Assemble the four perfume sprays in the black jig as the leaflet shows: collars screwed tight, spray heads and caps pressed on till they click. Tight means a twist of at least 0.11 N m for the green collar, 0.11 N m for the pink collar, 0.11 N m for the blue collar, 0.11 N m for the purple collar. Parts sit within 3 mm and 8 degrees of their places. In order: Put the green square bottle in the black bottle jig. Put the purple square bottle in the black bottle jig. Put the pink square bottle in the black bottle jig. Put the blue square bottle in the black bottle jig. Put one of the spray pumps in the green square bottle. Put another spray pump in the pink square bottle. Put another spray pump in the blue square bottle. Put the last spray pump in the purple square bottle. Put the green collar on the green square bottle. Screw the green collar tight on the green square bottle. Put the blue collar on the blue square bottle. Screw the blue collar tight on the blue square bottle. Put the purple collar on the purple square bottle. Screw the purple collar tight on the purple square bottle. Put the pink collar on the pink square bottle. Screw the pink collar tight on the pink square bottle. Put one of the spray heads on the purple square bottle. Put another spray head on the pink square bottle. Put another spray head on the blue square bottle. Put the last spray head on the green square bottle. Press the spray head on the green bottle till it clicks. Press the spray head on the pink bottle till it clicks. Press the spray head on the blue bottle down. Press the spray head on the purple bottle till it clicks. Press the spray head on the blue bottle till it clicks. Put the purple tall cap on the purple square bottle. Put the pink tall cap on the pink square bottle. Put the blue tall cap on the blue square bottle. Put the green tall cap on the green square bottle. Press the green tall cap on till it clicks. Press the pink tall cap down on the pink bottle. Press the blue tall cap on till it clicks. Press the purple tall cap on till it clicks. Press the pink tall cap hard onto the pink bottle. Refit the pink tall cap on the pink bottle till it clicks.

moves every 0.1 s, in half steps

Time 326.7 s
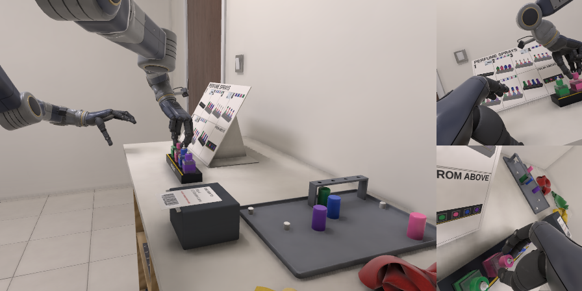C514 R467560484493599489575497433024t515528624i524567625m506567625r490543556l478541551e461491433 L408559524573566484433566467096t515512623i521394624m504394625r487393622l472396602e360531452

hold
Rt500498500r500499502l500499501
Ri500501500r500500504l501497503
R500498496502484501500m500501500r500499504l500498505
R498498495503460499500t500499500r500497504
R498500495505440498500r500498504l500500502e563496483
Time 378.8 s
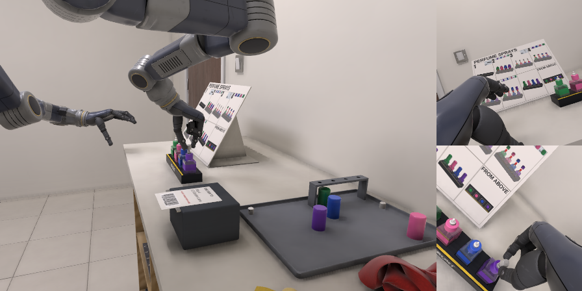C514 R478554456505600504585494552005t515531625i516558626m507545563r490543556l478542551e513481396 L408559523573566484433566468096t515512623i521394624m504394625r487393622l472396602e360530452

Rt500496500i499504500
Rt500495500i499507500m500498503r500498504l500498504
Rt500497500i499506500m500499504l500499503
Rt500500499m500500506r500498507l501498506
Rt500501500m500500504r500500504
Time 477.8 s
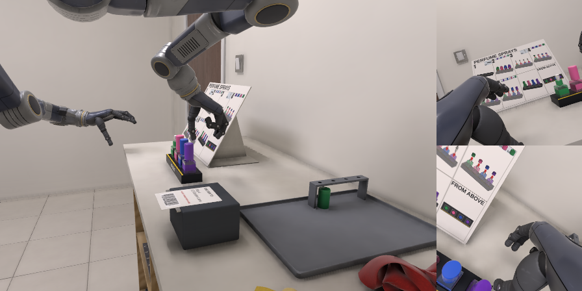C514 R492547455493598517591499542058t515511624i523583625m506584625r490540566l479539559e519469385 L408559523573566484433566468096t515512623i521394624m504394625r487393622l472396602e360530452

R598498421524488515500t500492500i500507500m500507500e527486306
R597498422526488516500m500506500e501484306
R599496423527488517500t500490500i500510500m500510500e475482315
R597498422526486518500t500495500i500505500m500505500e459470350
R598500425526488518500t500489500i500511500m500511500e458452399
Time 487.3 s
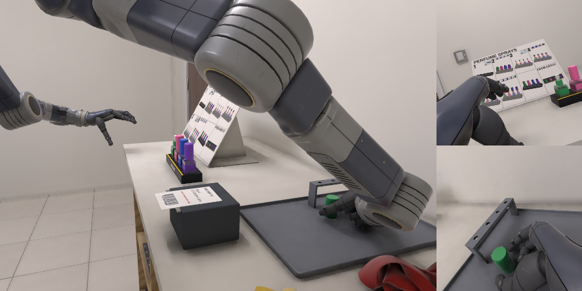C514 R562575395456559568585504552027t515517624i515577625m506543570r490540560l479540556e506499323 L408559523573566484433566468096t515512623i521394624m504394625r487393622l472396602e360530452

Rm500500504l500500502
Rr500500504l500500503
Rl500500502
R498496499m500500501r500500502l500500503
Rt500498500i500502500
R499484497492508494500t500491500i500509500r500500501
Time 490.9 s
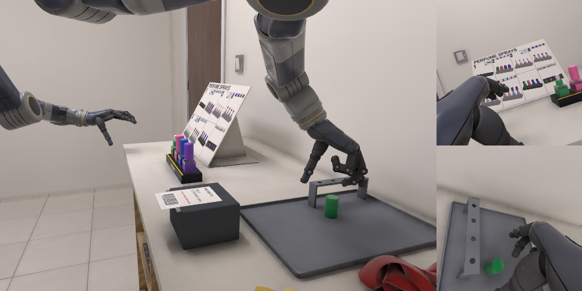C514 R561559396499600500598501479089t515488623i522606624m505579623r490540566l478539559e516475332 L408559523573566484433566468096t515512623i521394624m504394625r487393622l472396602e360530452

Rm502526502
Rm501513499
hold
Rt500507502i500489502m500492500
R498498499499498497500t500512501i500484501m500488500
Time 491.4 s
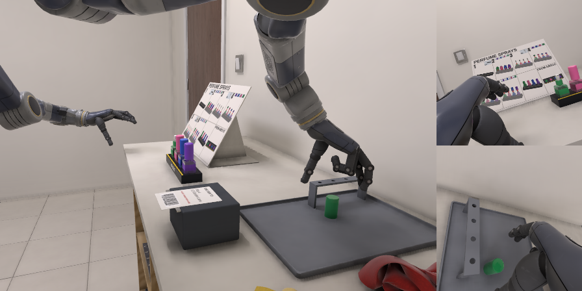C514 R561559396499600500598501479096t515489623i523603625m506603625r490540566l478539559e516475332 L408559523573566484433566468096t515512623i521394624m504394625r487393622l472396602e360530452

Rt500512501i500486501m500488500
R498498499t500511500i500490500m500488500
Rt500511500i500489500m500488500
Rt500511500i500490500m500488500
Rt500511500i500490500m500488500
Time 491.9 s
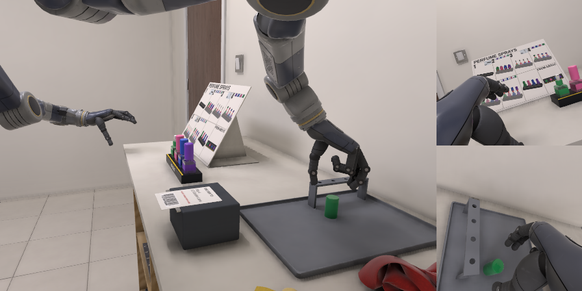C514 R561559396500600500598499480058t515509625i523581626m506582625r490540566l478539559e516475332 L408559523573566484433566468096t515512623i521394624m504394625r487393622l472396602e360530452

Rt500510500i500495500m500495500
Rt500503500i500499500
Rt500508499i500494499m500494499r500500499
Rt500501500i500498500m500497500r499500500
Rt500507499i500495499m500496499
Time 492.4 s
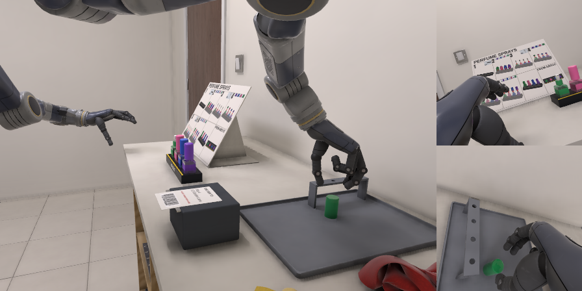C514 R561559396501600500598499480038t515520624i523573625m506573625r490540566l478539559e516475332 L408559523573566484433566468096t515512623i521394624m504394625r487393622l472396602e360530452

Rt500500501i500501500m500501500
R496506498t500499500
R497520496t500498500r501500500
R497534496e503518508
R496538498502500501500e503518511
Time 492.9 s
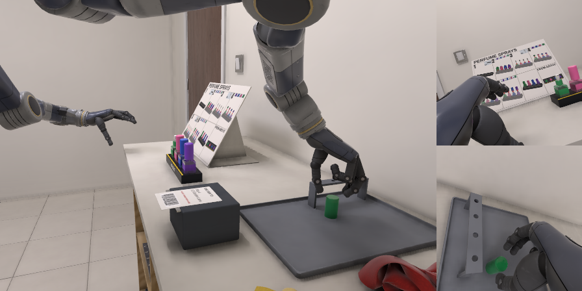C514 R561563396500600500598500480039t515520624i523574625m506574625r490540566l478539559e516477333 L408559523573566484433566468096t515512623i521394624m504394625r487393622l472396602e360530452

R496536498
R496528498
R496518498
R498506499
hold
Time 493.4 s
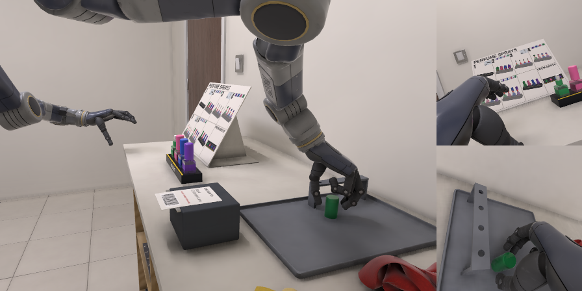C514 R561570396500600500598500480039t515520624i523574625m506574625r490540566l478539559e516481333 L408559523573566484433566468096t515512623i521394624m504394625r487393622l472396602e360531452

hold
Rt500508500i500493500m500493500
Rt500504500i500499500m500499500
Rt501517497i499492499m500493498r500500498l501500499
Rt500504500i500495500m500495500r499500500l501500500
Ri501496501m500496501r500500501
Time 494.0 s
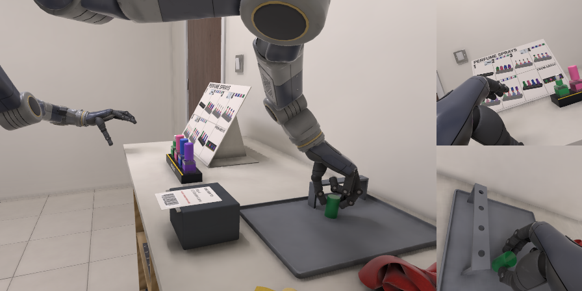C514 R561570396500600500598500480023t515529624i523567625m506567625r490540565l479539559e516481334 L408559523573566484433566468096t515512623i521394624m504394625r487393622l472396602e360531452

Rt500505499i500498500m500498500r500500501
Rt503524491i499490496m499492496r500501498l500500498
Rt505537482i498483493m499485492r500500497
Rt504532485i498484494m499485493r500500497l500500497
Rt504533485i497481494m500483493r500500497
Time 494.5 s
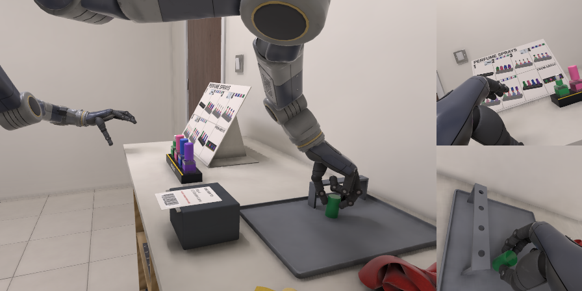C514 R561570396500600500598500480017t516534623i524566625m505566624r490540563l479539557e516481334 L408559523573566484433566468096t515512623i521394624m504394625r487393622l472396602e360531452

Rr500500497l501501498
Rt503530486i497482494m500484493r500500497l501501498
Rt503527488i497484494m500486494r500500497l500501498
Rt502523491i497487496m500487496l500500498
Rt502521492i497488496m500489496r500501497l500500498
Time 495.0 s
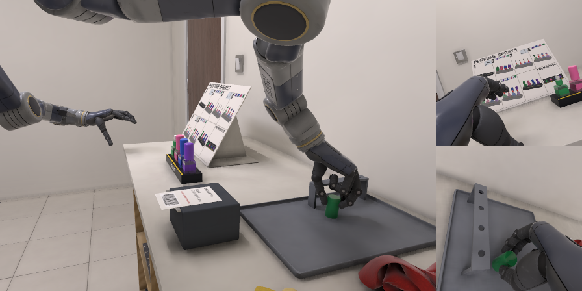C514 R561570396500600500598500480018t515533623i524566625m506566625r490540559l479540553e516481334 L408559523573566484433566468096t515512623i521394624m504394625r487393622l472396602e360531452

R498484499t502519493i498489497m500490496l500501498
R498454499t502517494i498490497
R495424502i499491497m500491496r499501499l500501499e501450494
R485406512
R465410531500496500500t503520493i498490497m500490496r499501499
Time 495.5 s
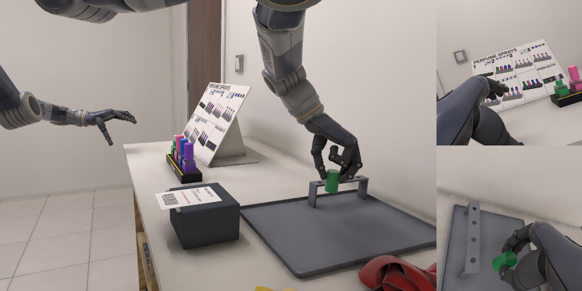C514 R559553398500600501598500480019t515532623i524565625m506566624r490542556l478542551e516472332 L408559523573566484433566468096t515512623i521394624m504394625r487393622l472396602e360530452

R439436560499494502500t503523491i498488496m500488495r500502499e513470532
R419460581499492502500t504525490i498487496m500487495e522482561
R412472589498490499500e524492574
R411478591500488500500m499487495e521500584
R410480588500488500500e518506586
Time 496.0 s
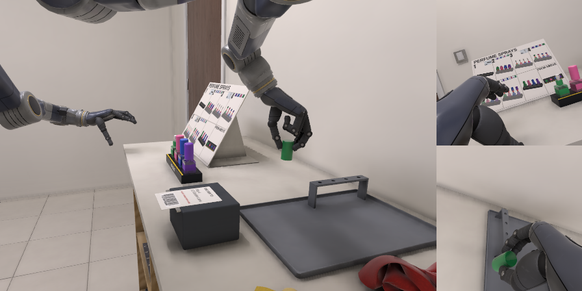C514 R537544421500600500599500490018t515532623i524565625m506566624r490543556l478542551e521468347 L408559523573567484433566468096t515512623i521394624m504394625r487393622l472396602e360530452

R411480587500488500500e512506597
R410482588500486500500e506510600
R411484591500486500500e499510606 Le499496506
R411488591499486502500t503523491i498488497m500488496e491510606
R411490591501486503500e481510610
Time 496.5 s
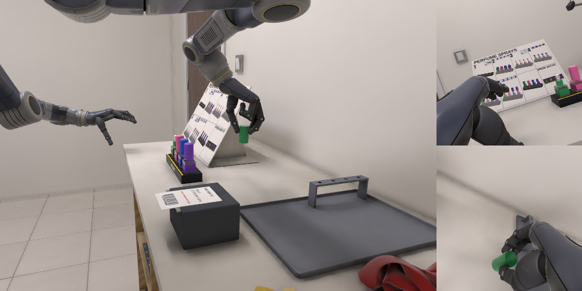C514 R513540445500600500600500502018t515532623i524565625m506566625r490543556l478542551e521470374 L408559523573566484433566468096t515512623i521394624m504394625r487393622l472396602e360530452

R410496588500486500500e471512611
R410496588501486498500t503522492i498489496m500489495e464510607
R410498588502486501500t503520493i498490497m500490496e455512603
R412498589502486501500t503519493e447512596
R412498589500486500500m500491496e435512597
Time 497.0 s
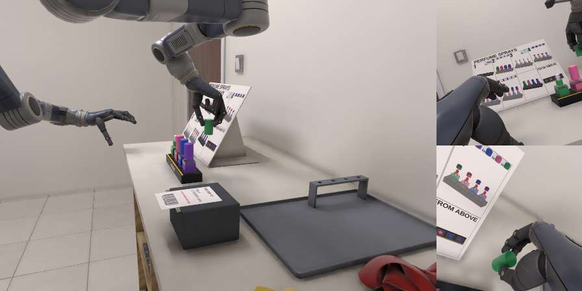C514 R491540468500600500599500514018t516532623i524565625m506566625r490543556l478542551e510473403 L408559523573566484433566467096t515512623i521394624m504394625r487393622l472396602e360531452

R412498589500488500500e430506590
R413500588502490501500e422508583
R419502581503490499500e422510572
R428506573503492499500t502521493m500490496e424512559
R443516556502494501500e433516546
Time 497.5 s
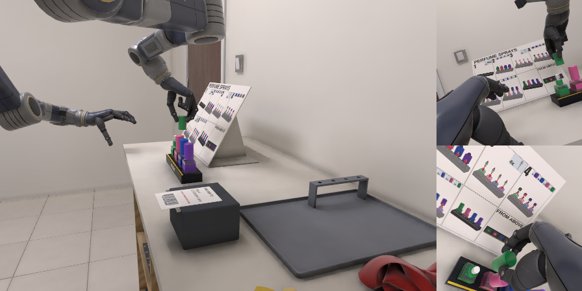C514 R468540491500600500597500523018t516532623i524566625m506566624r490543556l478542551e489475424 L408559523573566484433566467096t515512623i521394624m504394625r487393622l472396602e360531452

R463526537
R479526518
R492514507
R500502500501498498500t502519493m500491496
R502498496
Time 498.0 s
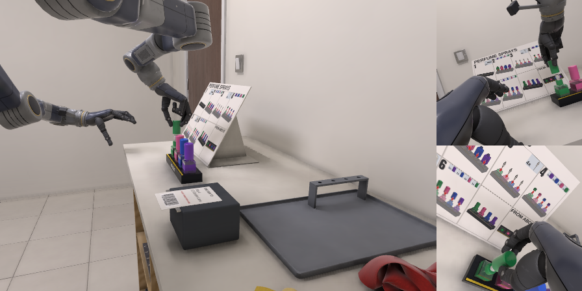C514 R463545497500600500597500525018t516532624i524566625m506566624r490543556l478542551e482478428 L408559523573566484433566468096t515512623i521394624m504394625r487393622l472396602e360530452

Rt502518493i498491497
Rt502519493
Ri498490497
R503500495t503522492i498489497m500489496
Rt503524491i498488497
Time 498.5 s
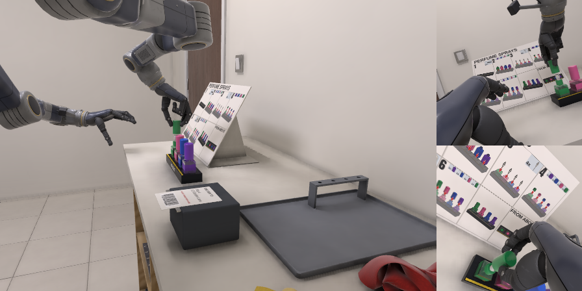C514 R463545497500600500597500525018t516532624i524566625m507566624r490543556l478542551e482478428 L408559523573566484433566467096t515512623i521394624m504394625r487393622l472396602e360530452

hold
Rt502523491
Rt502521491i498489496
Rt502520493i498490497m499490496
R498498495505500498500t502519493
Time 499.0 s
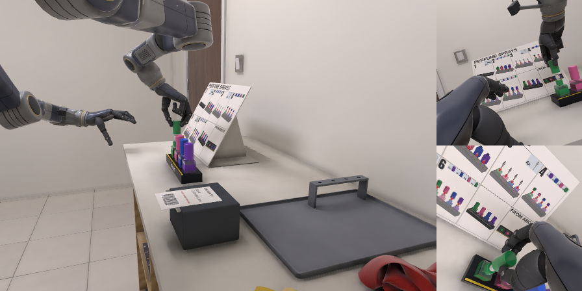C514 R463545497501600500597499525018t515532623i524566625m506566624r490543556l478542551e482478428 L408559523573566484433566467096t515512623i521394624m504394625r487393622l472396602e360530452

R494500490511500497500t503521492i498489497m499489495
R496504491508500497500
R498508495
R501512498
R501516498
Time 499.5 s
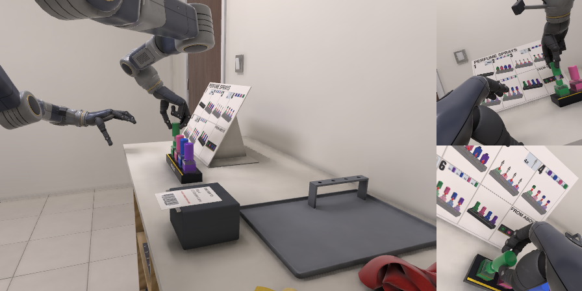C514 R462548496502600505597497525018t516532623i524566625m505566624r490543556l478542551e483480427 L408559523573566484433566468096t515512623i521394624m504394625r487393622l472396602e360530452

R501520498t502522492
R499522497
R500520496
R500516496
R499514497
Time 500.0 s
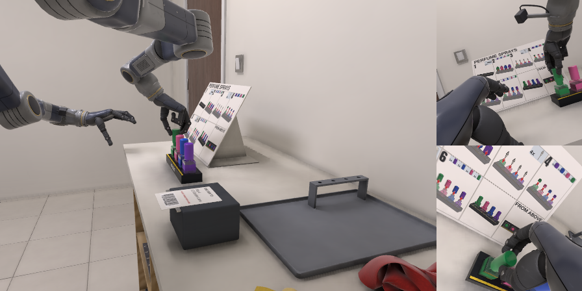C514 R462553496502600505597497525018t516532623i524566625m505566624r490543556l478542551e482483427 L408559523573566484433566468096t515512623i521394624m504394625r487393622l472396602e360530452

R499514497502500501500e493504505
R501510498
R501506498
hold
hold
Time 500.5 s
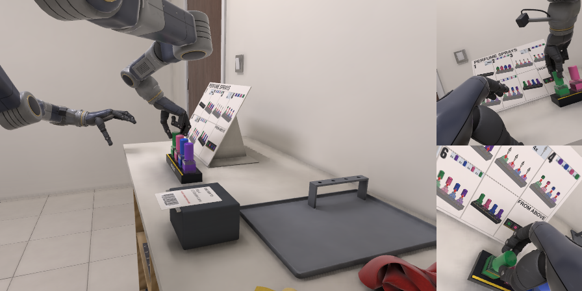C514 R462555496502600505597497525019t515532623i524566625m505566624r490543556l478542551e482484427 L408559523573566484433566467096t515512623i521394624m504394625r487393622l472396602e360530452

Rt501518494i498491498m500491497
Rt500507498i499497499m500497499
Rt500499500i500501500m500501500
Rt500498500i500502500m500502500
Rt500497500i500503500m500503500
Rt500496500i500504500m500504500
Rt500491501i500506500m500507501r500499502l500500502
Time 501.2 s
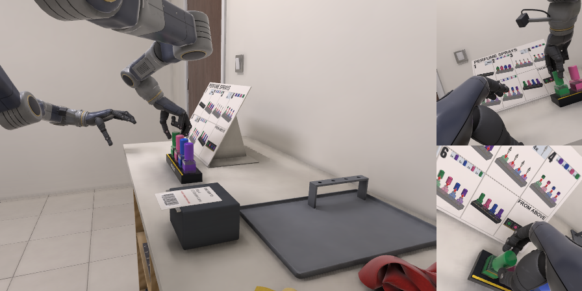C514 R462556496502600505597497525028t515527624i524571625m505570624r490543556l478542551e482484427 L408559523573566484433566467096t515512623i521394624m504394625r487393622l472396602e360530452

Ri500504500m501504501r500498506l500499503
Rr500498504
Rt500497500r500497504l501498505
Rr500498504l500499503
Rl500500503
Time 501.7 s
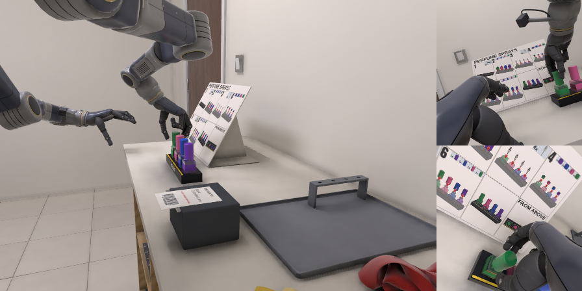C514 R462556496502600505597497525039t515520624i524574625m506574625r490539563l478540557e482484427 L408559523573566484433566468096t515512623i521394624m504394625r487393622l472396602e360530452

R500496496501500498500l500500502
R500476496505494491500r500501502
R498450495510488481500
R497436494515482472500l501500501
R497434494517478468500e500454504
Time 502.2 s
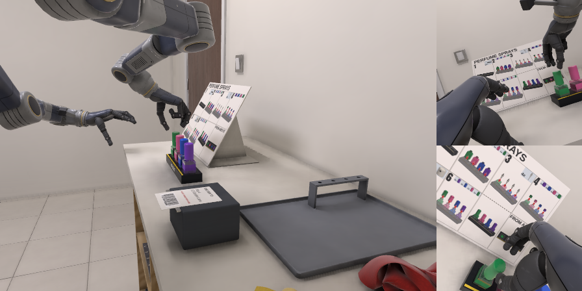C514 R462545496516598515592479534039t515520624i524574625m506574625r490540566l479540559e483479428 L408559523573566484433566468096t515512623i521394624m504394625r487393622l472396602e360530452

R499450493514482473500l500499501e498464504
R501472494508488484500
R502490496505494494500
hold
hold
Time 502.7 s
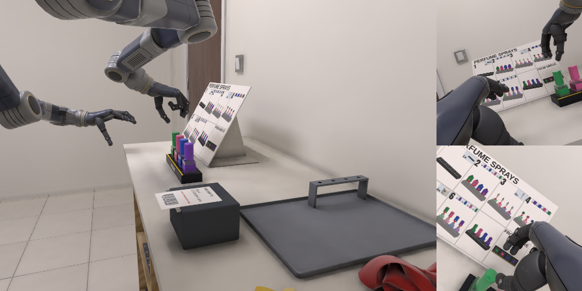C514 R462539496525594523586467539039t515520624i524574625m506574625r490540566l478539560e484474428 L408559523573566484433566468096t515512623i521394624m504394625r487393622l472396602e360530452

hold
hold
Rt512506501i501510500m500504501r500500501
Rt539524494i502532497m500517503r500499513l500500502
Rt551545478i502549487m499552497r497523546l498506527
Rt538560462i502553475m498568481r493573549l488540544
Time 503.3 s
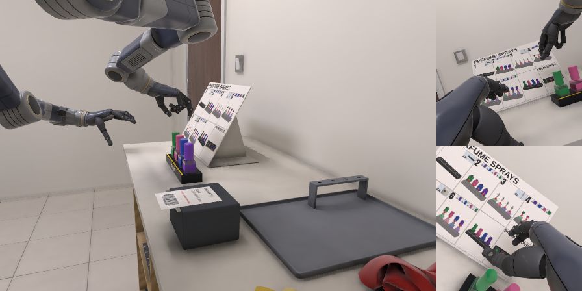C514 R462540496525594522586468539047t563552612i526615618m506612628r489548601l481542578e484474428 L408559523573566484433566468096t515512623i521394624m504394625r487393622l472396602e360530452

Rt502562455i501533479m498554475r493603513l477572527
Rt486542469i500517486r496574489l482572499
Rt487519486i500507493l495539487
Rt495502500i497496504m500497503r500503497l500510493
Rt498487509i491466524m499462521r501479512l501496503
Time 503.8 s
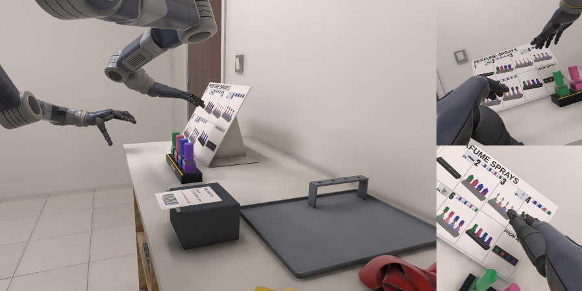C514 R462540496525594522586468539025t558602576i525637603m504647608r483637605l458615592e484474428 L408559523573566484433566468096t515512623i521394624m504394625r487393622l472396602e360530452

Rt492473513i490432529m500414509r504434513l506467512
Rt481461509i494420516m501406472r506409479l516432496
Rt469456497i500441501m502439453r506430453l517433466
Rt474467494i502473496m501479465r503471456l506461457
Rt486484495i500494498m501496488l505491475
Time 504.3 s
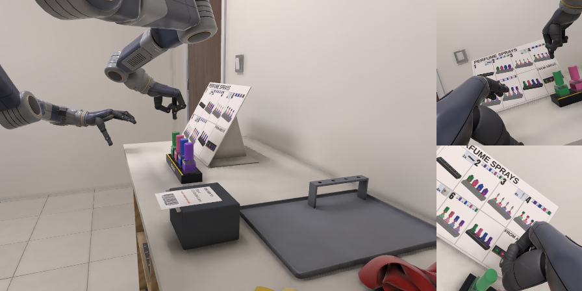C514 R462540496525594522586468539000t530551584i518546624m506545581r490540575l475538569e484474428 L408559523573566484433566468096t515512623i521394624m504394625r487393622l472396602e360530452

Rt491493497i499502501m501499493r500499493l503500494
R502502496r500500495l501501497
R504518497m500500497
R504536497499500497500t499499499
R501540498
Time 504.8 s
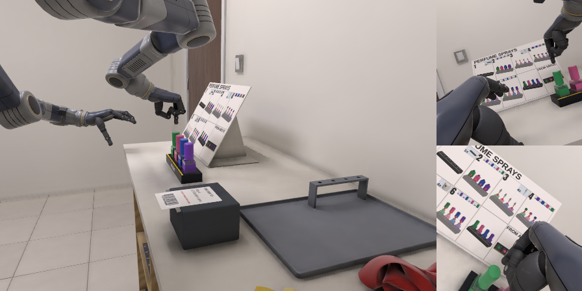C514 R463545496526594522586467540000t521544581i517548625m506544574r490540566l478539560e483476428 L408559523573566484433566468096t515512623i521394624m504394625r487393622l472396602e360530452

R501532498
R500522496
R500514496
R499510497e494504503
R499508497e494502503
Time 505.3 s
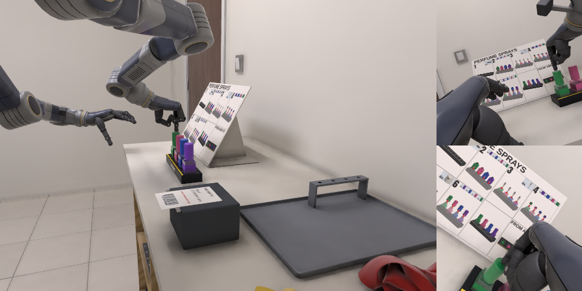C514 R463550496526594522586467540000t521544581i517548625m506544574r490540566l478539560e482480428 L408559523573566484433566467096t515512623i521394624m504394625r487393622l472396602e360530452

R501508498e497504501
R502508496e497506501
R500510496i500499500e497506501
R500516496
R502522496
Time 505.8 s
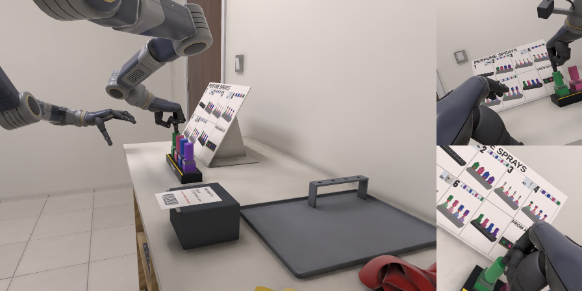C514 R463551496527593523585466539000t521544581i517548625m506544574r490540566l478539560e481480428 L407559523573566484433567468096t515512623i521394624m504394625r487393622l472396602e360530452

R502528496
R500530496
hold
hold
R502512496
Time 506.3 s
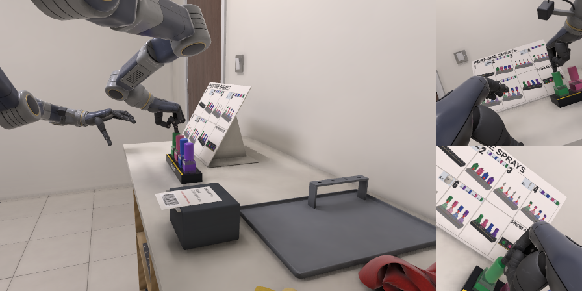C514 R463551496528593524585465539000t521544581i517549625m506544574r490540566l478539560e480481429 L407558523573566484433567468096t515512623i521394624m504394625r487393622l472396602e360530452

R504494493
R508478481
R513464466i500499500e530472486
R515472445i500501500e534474482
R520488436e540486476
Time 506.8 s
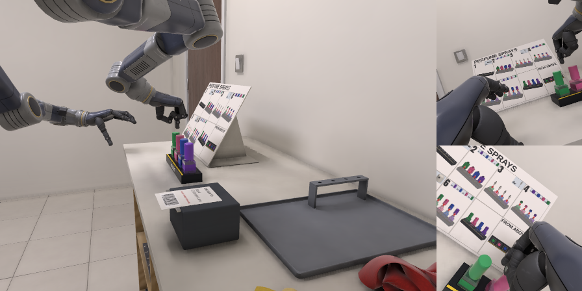C514 R465546487526594522586467540000t521544581i517547624m506544574r490540566l478539560e487477426 L408559523573566484433566468096t515512623i521394624m504394625r487393622l472396602e360531452

R518504448e528500481
R511516470i500499500e515506490
R505518487
R501514494i500499500
R499508497i500501500
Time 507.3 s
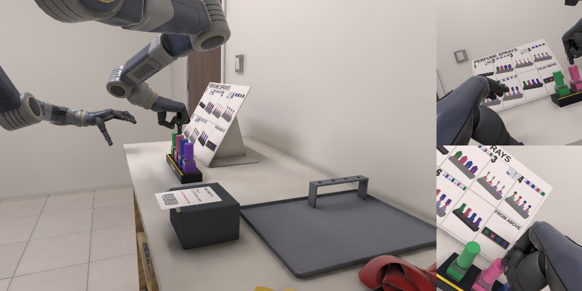C514 R468550482526594522586467540000t521544581i517547624m506544574r490540566l478539560e491478423 L408559524573566484433566467096t515512623i521394624m504394625r487393622l472396602e360531452

R499508497
R501508498
R501510498i500502501
R499510497t500501500
R499516497
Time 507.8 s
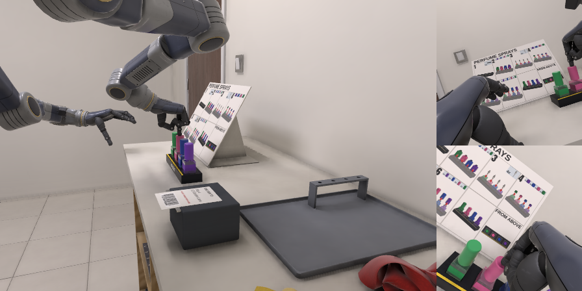C514 R468551482527594523585466539000t521544580i518547624m506544574r490540566l478539560e490479423 L407558523573566484433567468096t515512623i521394624m504394625r487393622l472396602e360531452

R501524498499500502500i499503501
R501532498
hold
hold
hold
R504516497
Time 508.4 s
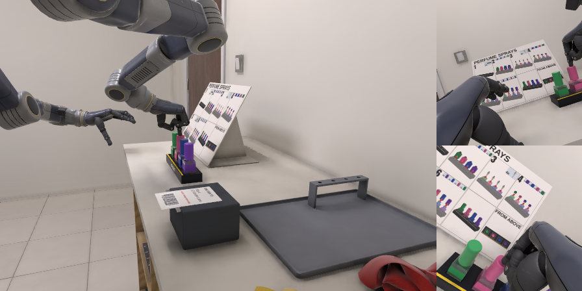C514 R467551482528593524585465538000t521544580i517549625m506544574r490540566l478539560e490480423 L407558523573566484433567468096t515512623i521394624m504394625r487393622l472396602e360530452

R505498496e506490497
R508480484e514480491
R511466465e525472484
R515472445i500499500
R519490433
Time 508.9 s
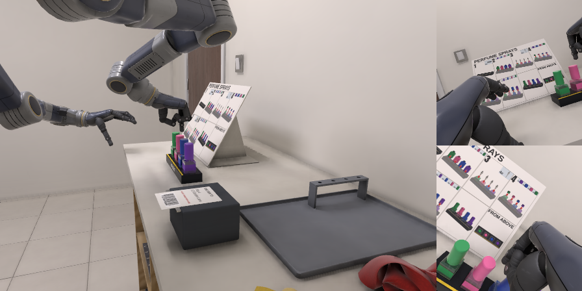C514 R469547478526594522586467539000t521544580i517549625m506544574r490540566l478539560e495475420 L408559524573566484433566467096t515512623i521394624m504394625r487393622l472396602e360530452

R516504448
R511516470
R505518487
R502514496
R499510497
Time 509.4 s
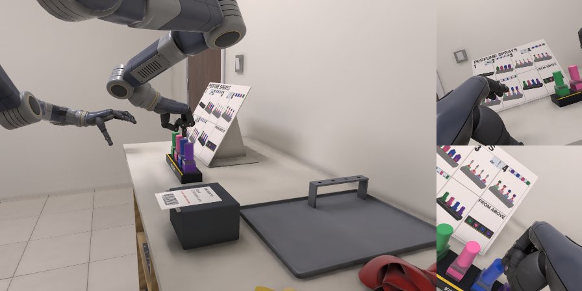C514 R473549468526594522586467539000t521544580i517548625m506544574r490540566l478539560e499477416 L408559523573566484433566467096t515512623i521394624m504394625r487393622l472396602e360530452

R499508497
R499508497e495500504
R499510497
R499510497
R499514497
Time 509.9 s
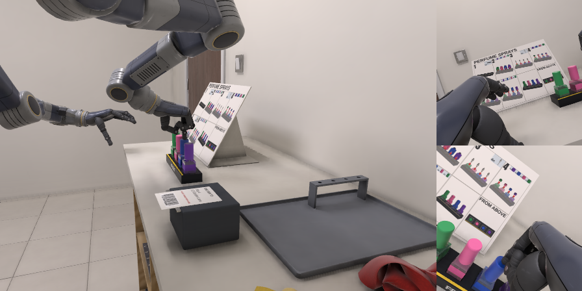C514 R472551468527594523586466539000t521544580i517549625m506544574r490540566l478539560e498478417 L408559523573566484433566468096t515512623i521394624m504394625r487393622l472396602e360530452

R501522498
R502528496
R500530496i500499500
Ri500498499
hold
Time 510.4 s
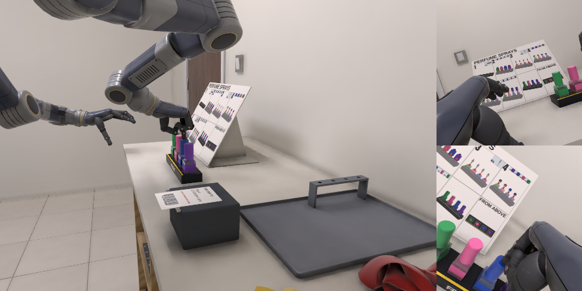C514 R472551468528593524585465539000t521544580i517549625m506544574r490540566l478539560e498479417 L407558523573566484433567468096t515512623i521394624m504394625r487393622l472396602e360530452

R504528497
hold
Ri500499500
R499526497
R500510496
